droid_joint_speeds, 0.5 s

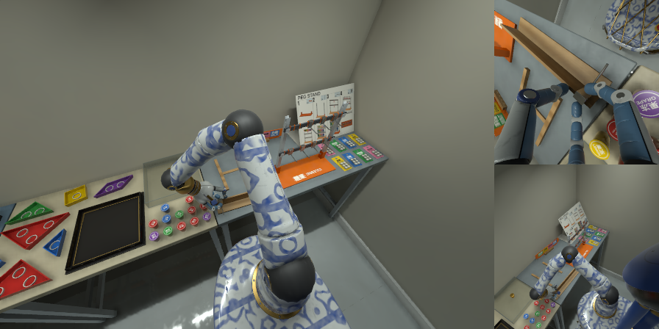R joints 4 48 44 110 -60 76 -12, 437 76 54, -2 -56 -83, 6 83 -56, 30, tips 0 -23 146, 20 11 147, -20 12 147. Torso joints 536. Base. Head -22 48. Camera 13 121 739, 62 -25 -74, -38 -93 0

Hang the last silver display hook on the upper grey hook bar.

[0.00, 0.00, 0.00, 0.00, 0.00, 0.00, 0.00, 0.90, 0.000, 0.014, 0.000, -0.012, -0.005, 0.000, 0.013, -0.008, -0.002, 0.000, 0.000, 0.000, 0.000, 0.00, 0.00]
